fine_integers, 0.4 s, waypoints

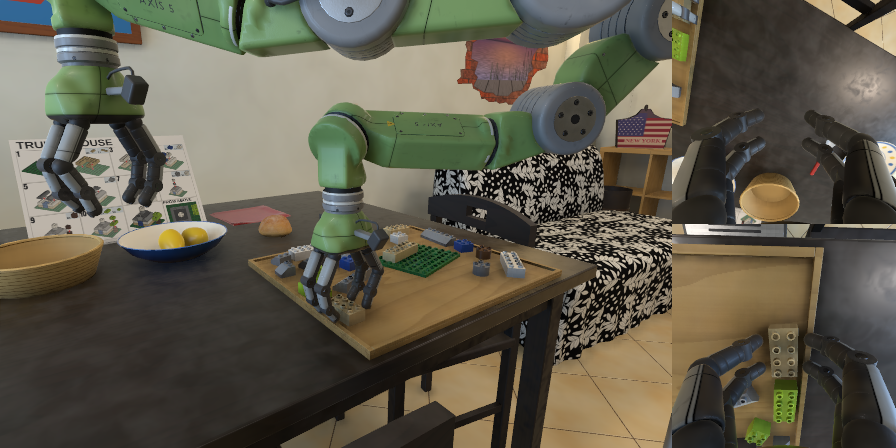R 313 227 30, 0 0 -100, -5 100 0, 45, tips 18 -31 146, 18 30 147, -18 30 147, -18 -31 146. L 399 511 214, 0 0 -100, -39 92 0, 44, tips 18 30 147, 18 -30 146, -18 -30 146, -18 30 146. Base. Camera -137 540 303, 80 -54 -26, -56 -83 -1
31277,22672,2956,-815,31404,-48,4506,1848,-3068,14624,1842,3039,14652,-1842,3022,14652,-1842,-3060,14636,39939,51055,21446,-6266,30742,-37,4433,1843,3012,14669,1842,-3021,14642,-1842,-3021,14642,-1842,3019,14643,0,0,0

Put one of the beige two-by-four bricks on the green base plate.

31277,22672,2956,-809,31400,-29,2500,1848,-1982,14624,1842,1864,14653,-1842,1847,14653,-1842,-1879,14636,40019,51034,21350,-6267,30744,-36,4510,1843,3011,14674,1842,-3028,14694,-1842,-3028,14694,-1842,3026,14694,-14,-2,1
